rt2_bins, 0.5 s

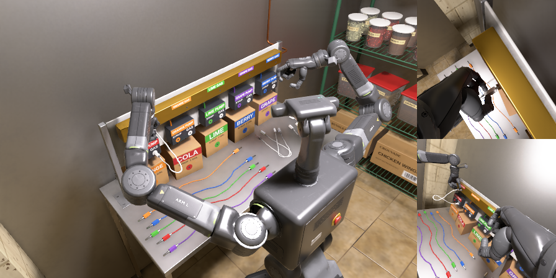R 335 -308 458, 20 42 -88, 78 47 41, 17, tips 16 24 107, 17 70 108, 6 43 74, -10 40 66, -22 39 59. L 578 163 350, 22 -65 -73, -10 -76 64, 3, tips 19 -33 107, 18 -57 108, 6 -45 63, -10 -43 56, -22 -42 51. Base. Camera -322 581 1103, 61 -46 -64, -64 -77 -6

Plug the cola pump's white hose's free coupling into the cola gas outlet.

0 128 128 128 128 129 128 208 128 128 128 128 128 128 128 128 128 128 128 128 128 128 128 99 128 128 128 128 128 255 128 128 128 128 128 128 128 128 128 128 128 128 128 128 128 128 128 128
